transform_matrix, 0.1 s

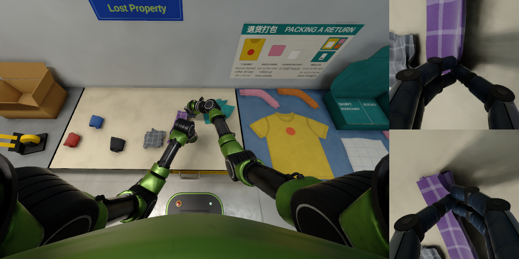R 658 35 855, 25 31 -92, -42 -82 -39, 0, tips 0 -5 145, 12 4 147, -12 4 146. L 483 80 854, 30 42 -86, -22 -85 -49, 0, tips 0 6 146, 12 -5 147, -12 -3 146. Base. Head 0 62. Camera 98 0 1694, 47 0 -88, 0 -100 0
right matrix: 0.872 -0.423 0.247 0.658 -0.484 -0.819 0.307 0.035 0.073 -0.387 -0.919 0.855; gripper: 0.000; thumb: 0.000 -0.005 0.145; index: 0.012 0.004 0.147; middle: -0.012 0.004 0.146
left matrix: 0.929 -0.222 0.298 0.483 -0.335 -0.845 0.416 0.080 0.159 -0.486 -0.859 0.854; gripper: 0.000; thumb: 0.000 0.006 0.146; index: 0.012 -0.005 0.147; middle: -0.012 -0.003 0.146
base: 0.000 0.000 0.000
head: 0.000 1.084

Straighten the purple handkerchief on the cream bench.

right matrix: 0.865 -0.431 0.258 0.654 -0.499 -0.798 0.339 0.020 0.060 -0.421 -0.905 0.843; thumb: 0.000 0.010 0.137; index: 0.012 -0.011 0.140; middle: -0.012 -0.007 0.141
left matrix: 0.927 -0.218 0.305 0.479 -0.343 -0.819 0.460 0.065 0.149 -0.531 -0.834 0.843; thumb: 0.000 -0.010 0.138; index: 0.012 0.009 0.140; middle: -0.012 0.009 0.141
head: 0.003 1.083
